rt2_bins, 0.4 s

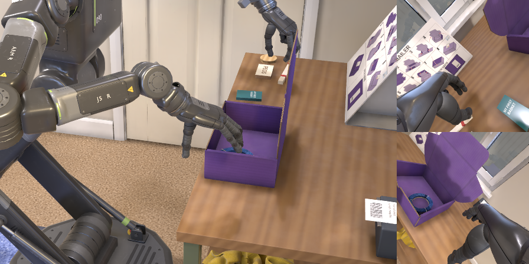R 427 -269 913, 12 6 -99, 90 42 14, 95, tips 15 -8 124, 21 102 126, 4 102 126, -13 102 121, -28 100 105. L 493 351 881, 0 0 -100, -96 28 0, 37, tips 15 -21 124, 24 -72 126, 7 -72 125, -10 -40 66, -22 -39 59. Base. Camera 678 -1459 1662, -20 84 -50, 97 24 2

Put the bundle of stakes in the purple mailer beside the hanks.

0 128 128 128 128 128 128 3 128 128 128 128 128 128 128 128 128 128 128 128 128 128 128 137 197 125 128 129 159 157 128 128 128 128 128 128 128 128 128 128 128 128 128 128 128 128 128 128
